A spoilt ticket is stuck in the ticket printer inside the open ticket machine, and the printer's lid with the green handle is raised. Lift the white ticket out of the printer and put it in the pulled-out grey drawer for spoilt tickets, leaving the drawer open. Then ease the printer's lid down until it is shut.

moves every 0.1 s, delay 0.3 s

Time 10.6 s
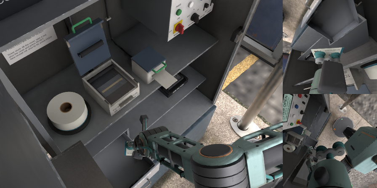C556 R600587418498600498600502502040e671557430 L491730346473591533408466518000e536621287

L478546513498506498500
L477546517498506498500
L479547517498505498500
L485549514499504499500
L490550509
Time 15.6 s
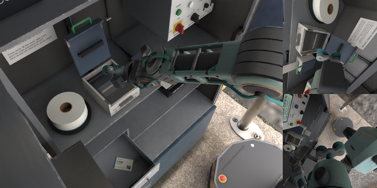C556 R600587418498600498600502502040e671557430 L472661383433561543450421536040e550577318

L483470540501502508500
L485473535501502507500
L488479527501501506500
L491485519501500505500
L495491510501500503500
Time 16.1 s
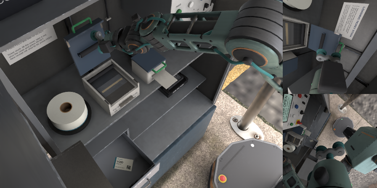C556 R600587418498600498600502502040e671557430 L462644406426549546464414535040e550577337

hold
hold
hold
L500500500
L499500502
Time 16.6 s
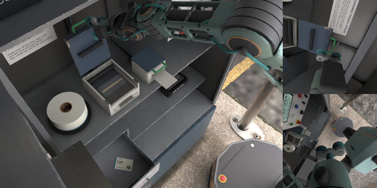C556 R600587418498600498600502502040e671557430 L460640411424546546468412534040e551578341

L494501509
L488501517499500499500
L483502523498500498500
L481502526
L480506523499500499500
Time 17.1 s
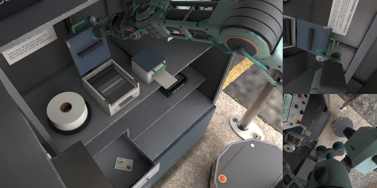C556 R600587417498600498600502502040e671557430 L458640414424546546468412534040e550579342

L480509519
L483510513
L488509509
L495507502
L501507499
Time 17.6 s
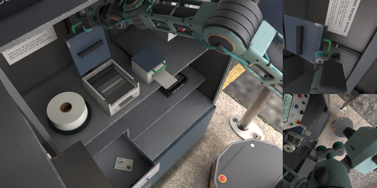C556 R600587418498600498600502502040e671557430 L448643425426549545465414536040e546590354

L506507493500500500500
L511507489
L516508482499499499500
L519509479
L522510477
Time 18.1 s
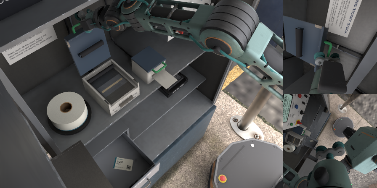C556 R600587418498600498600502502040e671557430 L448644423426549546466414537040e545590353

L523512475499500500500e508480479
L524514474
L525516473498500499500
L525519473
L524521474
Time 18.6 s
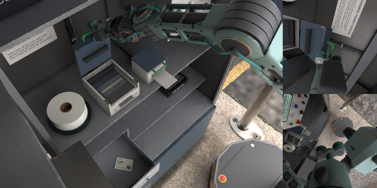C556 R600587417498600498600502502040e671557430 L460646411426550545465414537040e549580342

L522524475499500499500
L521525476
L520528478498500499500
L518530479
L517533481499500498500
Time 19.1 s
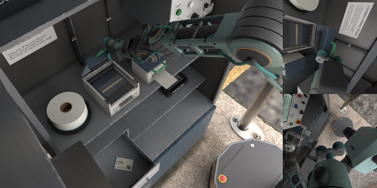C556 R600587417498600498600502502040e671557430 L472654399427551544464415538040e551576334

L514535483499500498500
L512537485
L509538488498500499500
L506539491
L503539494499500498500
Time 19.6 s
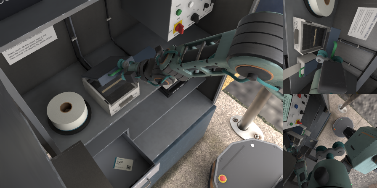C556 R601587417498600498600502502040e671557430 L482668388427553544463416539040e549578327

L500536497
L497533499499500499500
L495528501499500499500
L494524503
L493518505
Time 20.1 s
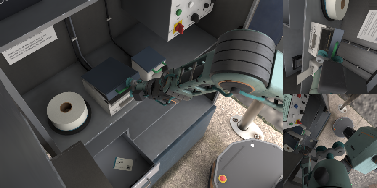C556 R601586417498600498600502502040e671557430 L487685383428554543462417540040e542586327

L494515504
L495508503499500499500
L496508502
L497509503
L497511503
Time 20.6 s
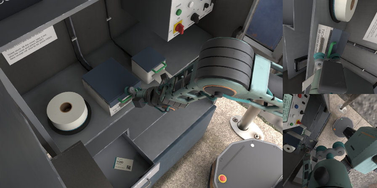C556 R600587418498600498600502502040e671557430 L487695383428555543461418542040e538593330

L496512503
L495513503
L494513503
L494513503
L494510503
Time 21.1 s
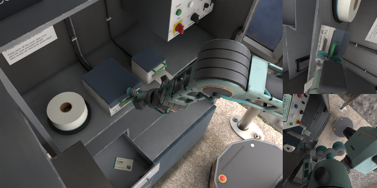C556 R601587417498600498600502502040e671557430 L487697382429556542461418542040e537596330

L494509503
hold
hold
L500501499
L508493494e507487497
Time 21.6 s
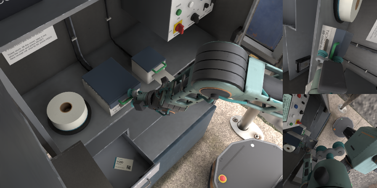C556 R601586417498600498600502502040e671557430 L487699383428555543461418541040e536598331

L518484490498499496500e513475492
L528476486496499493500e519466489
L534473486494500489500
L535476485492500487500
L530480486491500486500
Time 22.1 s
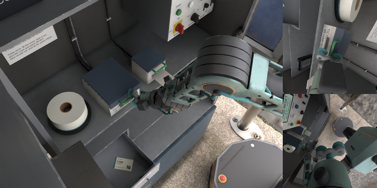C556 R599587418499600498600501502040e671557430 L493694379431560541457421544040e540589328

L525483489492500487500
L520487491494499489500
L516490493495499493500
L510495496497500496500
hold
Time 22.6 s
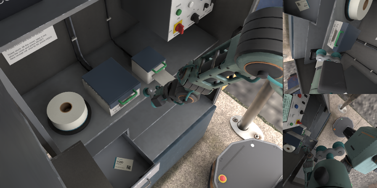C556 R600587418498600498600502502040e671557430 L507684373445577533443437552040e552575326

L500500500
hold
L500500500
hold
hold
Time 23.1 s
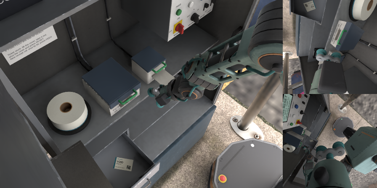C556 R600587418498600498600502502040e671557430 L510682372449581530439442554040e556570326

hold
L501500500
hold
hold
hold
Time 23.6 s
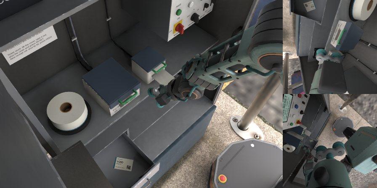C556 R600587418498600498600502502040e671557430 L510682372449581530439442554040e556570326

hold
hold
hold
hold
hold
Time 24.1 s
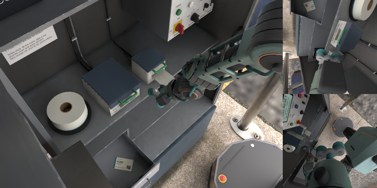C556 R600587418498600498600502502040e671557430 L510682372449581530439442554040e556570326

hold
hold
hold
hold
hold
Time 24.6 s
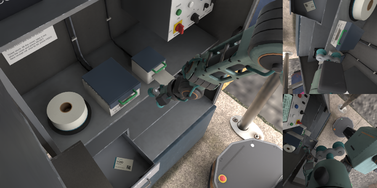C556 R600587418498600498600502502040e671557430 L510682372449581530439442554040e556570326

hold
hold
hold
hold
hold
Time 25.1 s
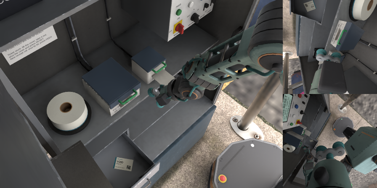C556 R600587418498600498600502502040e671557430 L510682372449581530439442554040e556570326

done
